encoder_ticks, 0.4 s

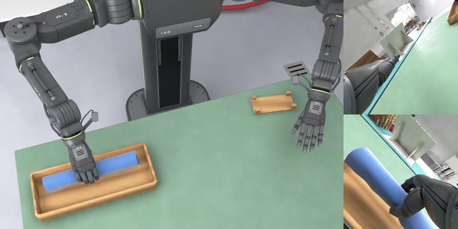R joints 113 80 -120 102 81 -43 17, 529 -402 95, 4 1 -100, 99 16 4, 38, tips 14 13 105, 18 64 105, 3 63 105, -10 62 102, -24 59 92. L joints 93 67 -102 101 87 -26 2, 587 248 110, 25 -17 -95, -79 53 -30, 25, tips 47 -87 62, 22 -120 82, 4 -129 86, -15 -122 82, -33 -104 71. Torso joints 634. Base. Camera 1107 -319 1207, -53 15 -83, 27 96 0
3334,2959,678,3214,2975,1554,2242,38,14,13,105,18,64,105,3,63,105,-10,62,102,-24,59,92,3107,2806,890,3203,3041,1749,2074,25,47,-87,62,22,-120,82,4,-129,86,-15,-122,82,-33,-104,71,634,0,0,2048

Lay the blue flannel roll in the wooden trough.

3317,2962,674,3206,2975,1572,2229,23,14,38,99,18,50,102,3,56,103,-10,58,101,-23,58,92,3107,2806,890,3203,3040,1748,2075,25,46,-88,62,22,-120,82,4,-129,86,-15,-122,82,-33,-104,71,634,0,0,2048
